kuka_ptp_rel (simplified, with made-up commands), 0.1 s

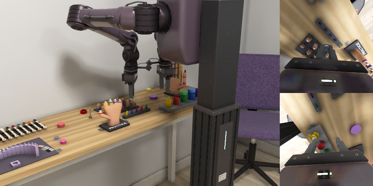R joints 91 25 -115 121 -68 -12 108, 320 -71 864, 0 0 -100, 97 -25 0, 64. L joints 92 35 -118 120 -66 -12 41, 344 121 857, 0 0 -100, -74 67 0, 17. Torso joints 760. Base. Camera -920 921 1364, 79 -53 -31, -56 -83 -1

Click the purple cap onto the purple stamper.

R: PTP_REL {A1 -0.70, A2 0.51, A3 -0.23, A4 -4.53, A5 1.15, A6 1.03, A7 -4.80}
L: PTP_REL {A1 -0.36, A2 -2.16, A3 0.94, A4 0.03, A5 -0.79, A6 0.05, A7 2.36}
L: GRIP(14.2)
SET_torso({t1 -0.8})
